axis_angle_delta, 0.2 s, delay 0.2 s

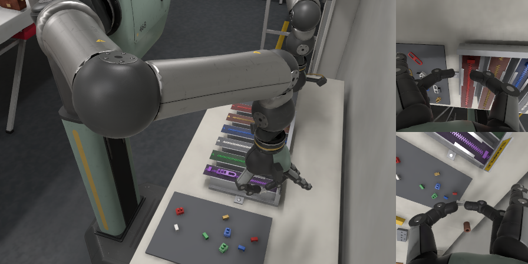R 497 -253 141, 5 3 -100, 84 54 5, 10, tips 0 -16 129, 23 91 138, 0 11 131, -23 97 134. L 506 164 76, 0 8 -100, -6 -100 -8, 25, tips 0 23 128, 23 -98 133, 0 -20 131, -23 -98 133. Base. Camera 511 -760 761, -23 70 -67, 95 31 0

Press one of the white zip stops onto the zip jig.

right position: 0.6 9.0 3.5; rotation: 0.01 -0.01 1.00 21.8; gripper: 0.0; thumb: 0.0 0.2 -0.2; index: 0.0 0.0 0.0; middle: 0.0 -0.4 -0.2; ring: 0.0 0.1 0.0
left position: -5.1 9.3 0.2; rotation: -0.09 0.05 -0.99 18.1; gripper: 2.7; thumb: 0.0 0.0 0.0; index: 0.0 -0.4 -0.3; middle: 0.0 -0.1 0.0; ring: 0.0 -0.4 -0.3
base: 0.0 0.0 0.0
